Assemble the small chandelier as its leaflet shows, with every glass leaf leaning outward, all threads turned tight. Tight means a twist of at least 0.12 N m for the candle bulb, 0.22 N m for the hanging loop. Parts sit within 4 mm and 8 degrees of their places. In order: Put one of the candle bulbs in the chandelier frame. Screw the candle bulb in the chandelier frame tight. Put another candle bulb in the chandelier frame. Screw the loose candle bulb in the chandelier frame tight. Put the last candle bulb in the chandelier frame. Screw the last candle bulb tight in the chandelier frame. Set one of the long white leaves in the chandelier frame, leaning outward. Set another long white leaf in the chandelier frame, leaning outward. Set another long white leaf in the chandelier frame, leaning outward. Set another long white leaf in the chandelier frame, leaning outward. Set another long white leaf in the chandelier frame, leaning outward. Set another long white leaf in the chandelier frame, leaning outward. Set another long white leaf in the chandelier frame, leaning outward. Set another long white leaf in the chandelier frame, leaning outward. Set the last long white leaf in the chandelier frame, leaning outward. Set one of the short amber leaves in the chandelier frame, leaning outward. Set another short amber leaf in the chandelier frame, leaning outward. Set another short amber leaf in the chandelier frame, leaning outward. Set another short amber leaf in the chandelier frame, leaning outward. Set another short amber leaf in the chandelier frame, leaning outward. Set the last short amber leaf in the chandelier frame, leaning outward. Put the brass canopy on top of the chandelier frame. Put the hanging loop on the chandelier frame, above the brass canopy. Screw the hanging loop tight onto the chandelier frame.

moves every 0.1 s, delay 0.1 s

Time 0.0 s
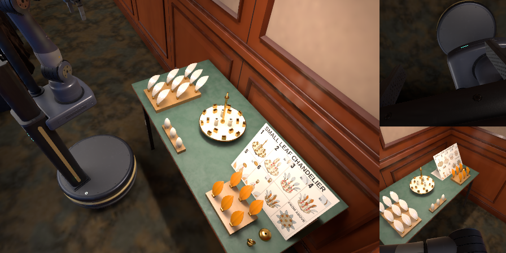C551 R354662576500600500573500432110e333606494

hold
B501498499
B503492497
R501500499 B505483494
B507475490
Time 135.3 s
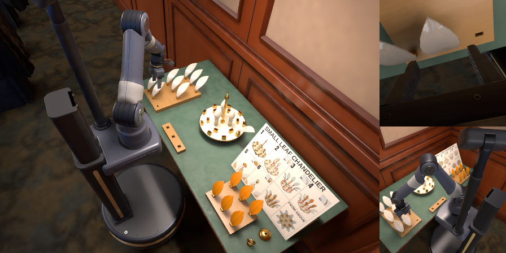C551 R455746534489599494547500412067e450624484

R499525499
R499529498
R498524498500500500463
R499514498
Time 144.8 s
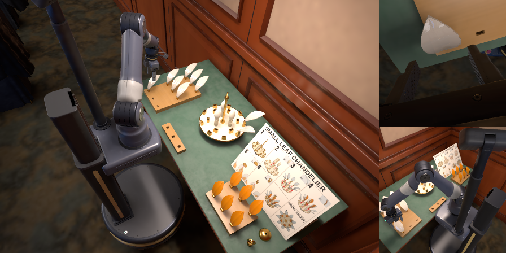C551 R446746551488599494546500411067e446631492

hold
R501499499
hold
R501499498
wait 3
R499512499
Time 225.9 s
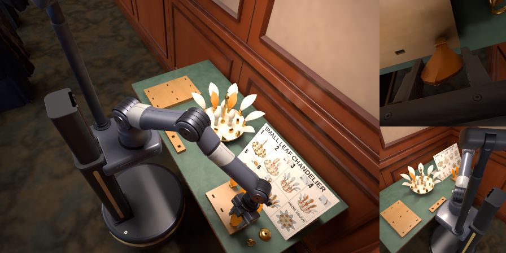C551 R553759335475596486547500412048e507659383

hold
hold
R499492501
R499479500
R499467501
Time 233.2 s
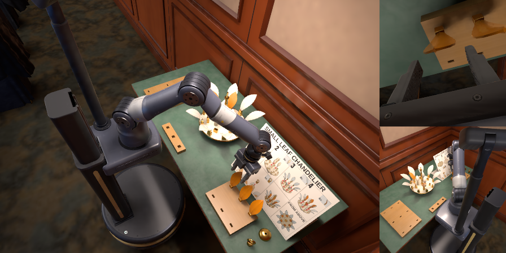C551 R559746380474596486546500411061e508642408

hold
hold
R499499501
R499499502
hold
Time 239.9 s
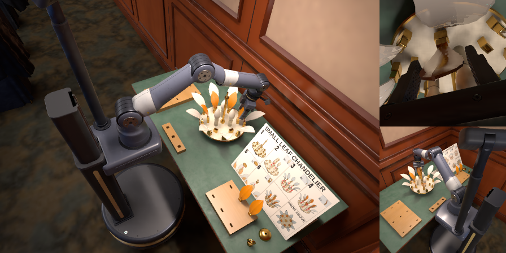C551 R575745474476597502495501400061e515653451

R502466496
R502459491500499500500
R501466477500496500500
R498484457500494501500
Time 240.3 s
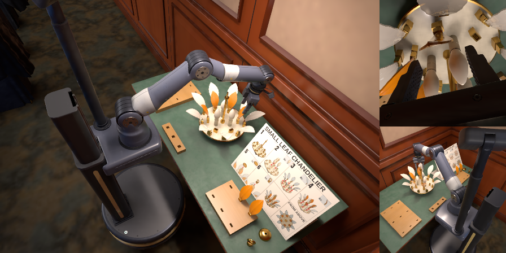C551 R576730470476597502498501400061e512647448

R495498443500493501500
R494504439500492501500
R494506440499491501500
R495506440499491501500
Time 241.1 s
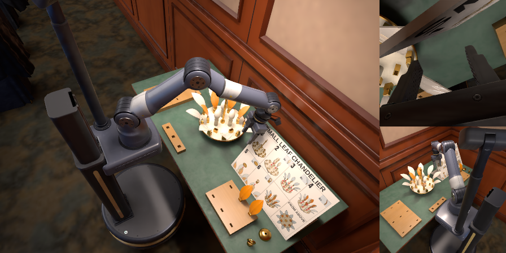C551 R572734418475597495522500402061e511642425

R494507440500491501500
R495507441500491501500
R495506440499492501500
R495506441499492500500
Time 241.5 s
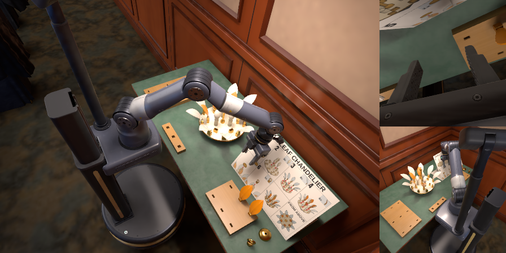C551 R570737391474596491534501406061e511645413

R494507441499492500500
R494507442499492500500
R494512452499493500500
R495520472499496500500
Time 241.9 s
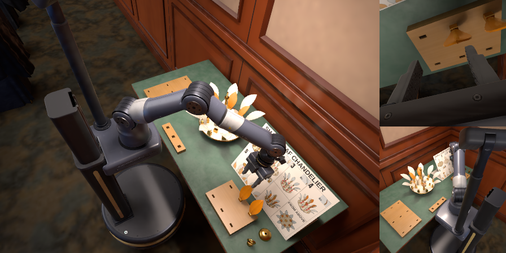C551 R568741367475596488545501411061e511650401

R496519489
R498509497
hold
hold
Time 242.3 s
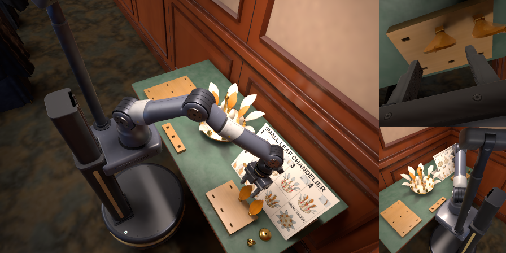C551 R568746364475596487546500411061e512653399

R499499501
hold
R499499501
R499499502
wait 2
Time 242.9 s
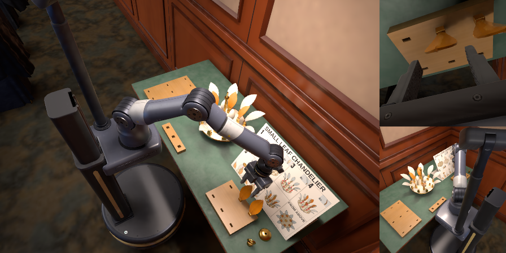C551 R567746364475596487546500411061e512652400

hold
R497512500
R495524499501499499500
R494528498
R495524498501500499469
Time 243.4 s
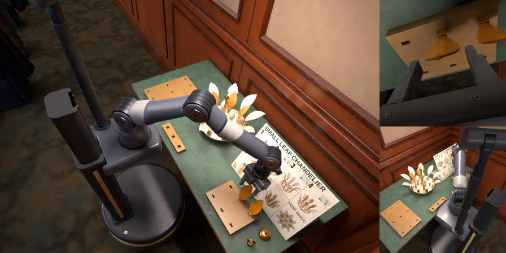C551 R566753364475596487547500412061e513655398

R497515499
hold
hold
R499499501
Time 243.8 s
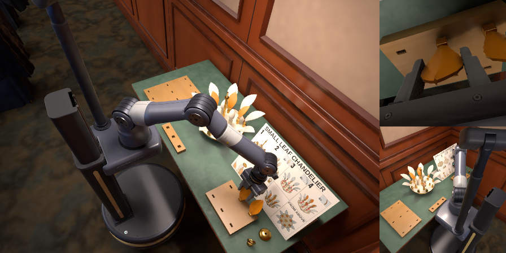C551 R566759363476596488547501412048e514657398

hold
R499497501
R499486500
R499473500
R499463501500501500500
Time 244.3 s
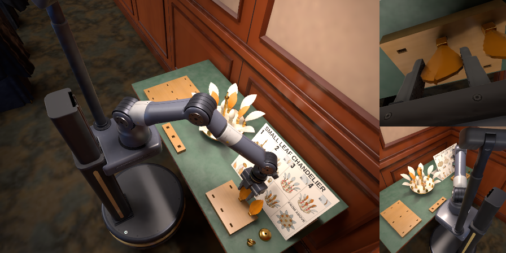C551 R566755363476596488547500412048e512654398

R496461504500503500500
R487465515500513500500
R476472527500525500500
R469478539500534500500
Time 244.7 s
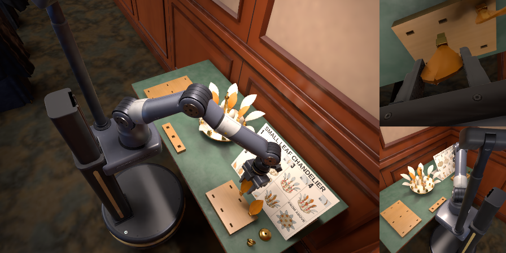C551 R562740368475596491534500406048e506642402

R466483546500540500500
R468487550500542501500
R471488552500544501500
R476490553501544500500
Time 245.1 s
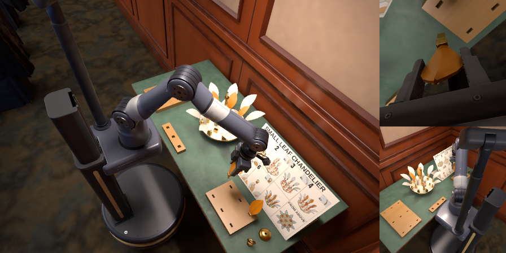C551 R548733387474596506475500403048e496629409

R479491552501543499500
R483493553500544500500
R487495554500543500500
R491497556500543500500
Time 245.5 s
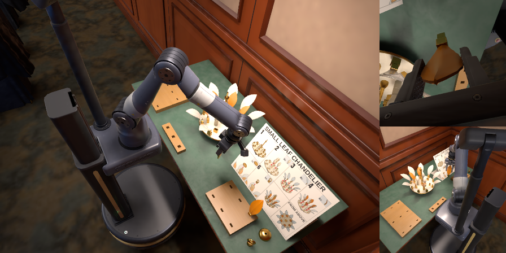C551 R540730410484597520421500438048e485619417

R493498555500543500500
R497499556501544499500
R501500555501543499500
R504502556500543499500
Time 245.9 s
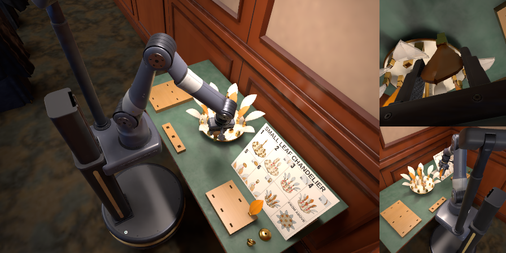C551 R538729434500597526400500499048e477614426

R506504554500541499500
R505510541500531499500
R504514526501519500500
R502511512501509500500
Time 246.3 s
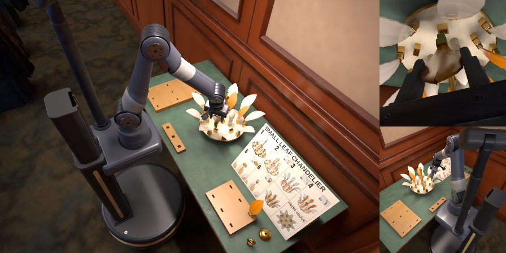C551 R540733454513597522413501549048e477614435

hold
R500499500
hold
hold
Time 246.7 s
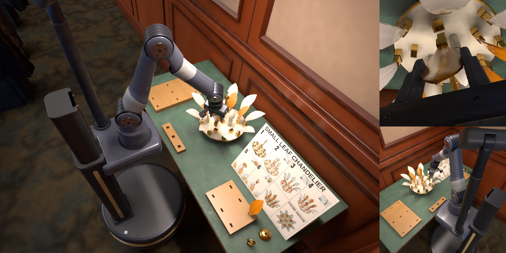C551 R540735456514597522415500553048e477614435

hold
R500500499
R501500499
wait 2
R499500499
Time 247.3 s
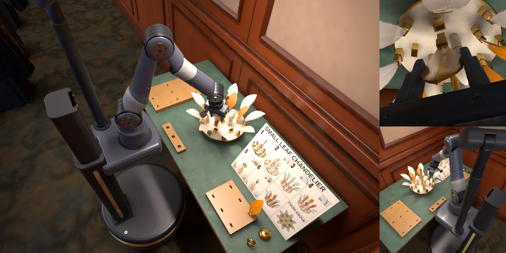C551 R540735456514597522415500553048e478614435

hold
R500504499500501500500
R500512500
R500517500
R500517500
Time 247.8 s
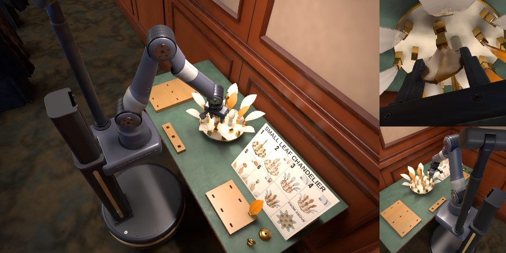C551 R541739456514597522416500554048e481616436

R500515499
R499514499
R499511500
R499505500
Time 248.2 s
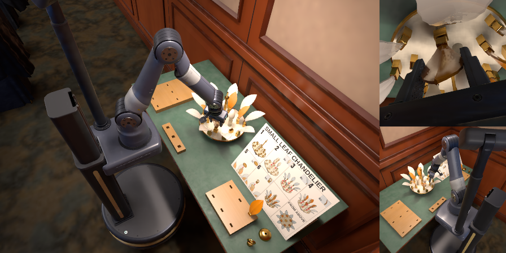C551 R541746456515596522416500554048e486619436

hold
hold
R499501500499500501513
hold
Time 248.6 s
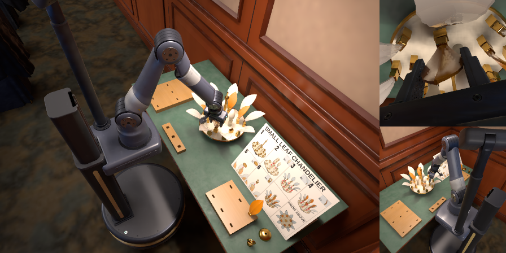C551 R541746456515597521416501554048e486619437

hold
hold
R499492498
R498478496
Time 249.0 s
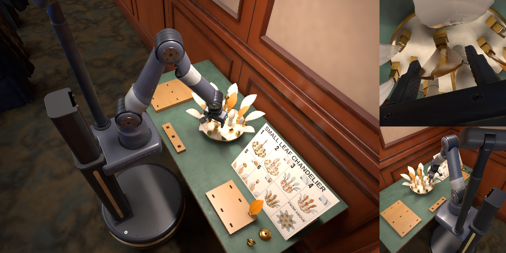C551 R541745456514597521416500554061e485619436

R497465492500499500500
R497458487500496500500
R503463476500486500500
R511476461501473500500
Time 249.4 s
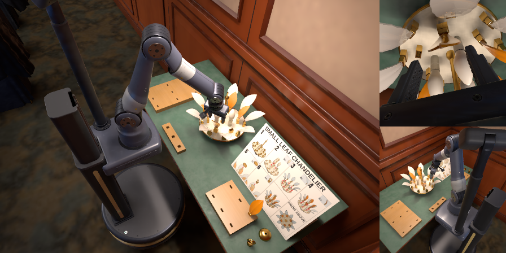C551 R540729450512597522411501545061e474613432

R517488448501463500500
R519496443500459500500
R520500442500457501500
R520503442500457501500
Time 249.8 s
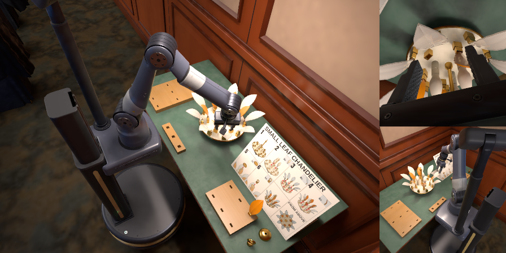C551 R548726426497596526401500487061e484618422

R520505442500458500500
R520506441500457500500
R519507442500457500500
R520508442500458501500
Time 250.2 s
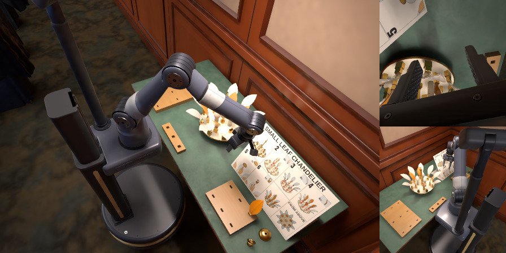C551 R557728400481596520428500430061e498630411

R520510442500458501500
R521512441500458500500
R521513441500458500500
R522514442499459500500
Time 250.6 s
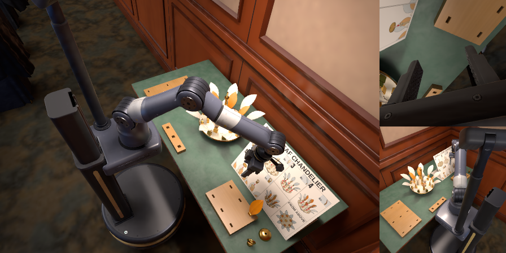C551 R567733374472596506484501401061e509648400

R522516442499459500500
R522518442499458500500
R517521454499467500500
R509526473499481499500
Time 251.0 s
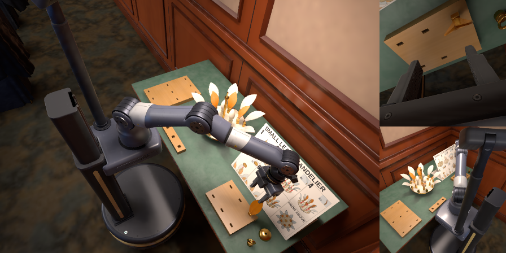C551 R575740350473596490539501408061e516668392

R503522489499491499500
R501510498
hold
R500499501
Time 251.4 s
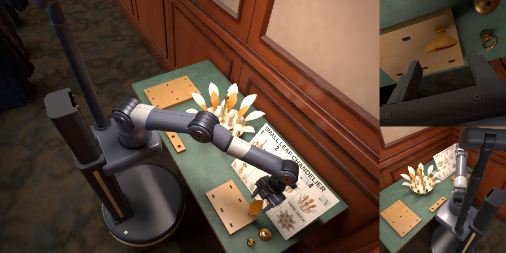C551 R576746347474596487547500411061e517672391

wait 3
R499499501
hold
R499498501
hold
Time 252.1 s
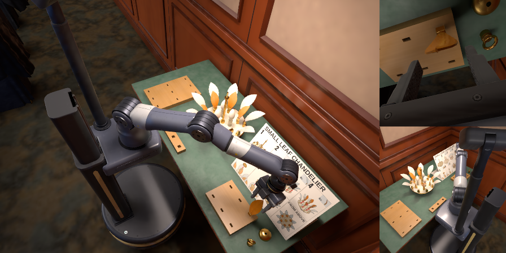C551 R576746347474596487546500411061e517672391

R499499501
R498502501
R497512500500500499500
R496523498501500498500
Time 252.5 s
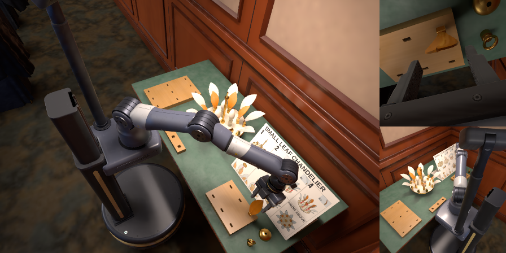C551 R576747348475596487546500411061e517672391

R495528498
R495524499501500499469
R497514500
R498503500500500500500
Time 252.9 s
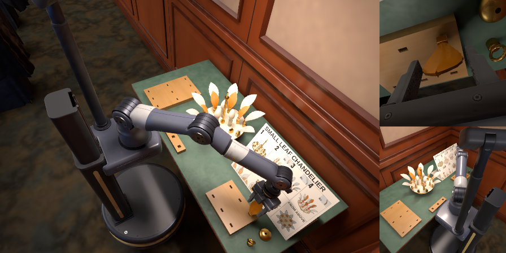C551 R574758347476596488546501411055e517675389

R499499500
hold
hold
R499497500
R499486500
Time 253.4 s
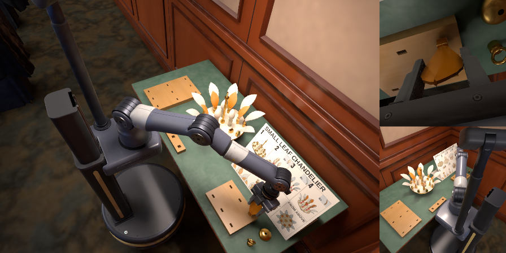C551 R574759347476596488546501411048e517675389

R499472501
R499464502
R499463505500502500500
R497469520500508500500
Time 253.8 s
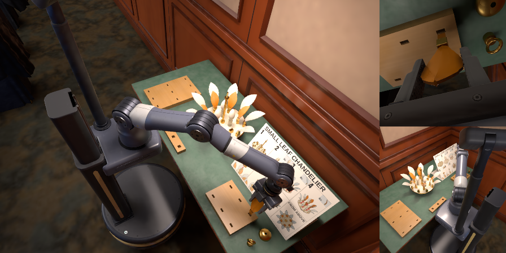C551 R574747347476596488546500411048e515667391

R495477537500515500500
R493485551500520500500
R492491559500524500500
R492494561500525500500
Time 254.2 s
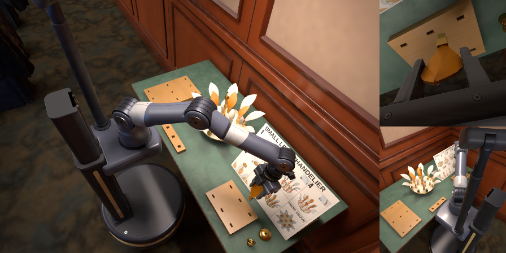C551 R572738364474596494523500403048e513654400

R492494562500526500500
R492494562501526500500
R493494562501526500500
R493494563500526500500
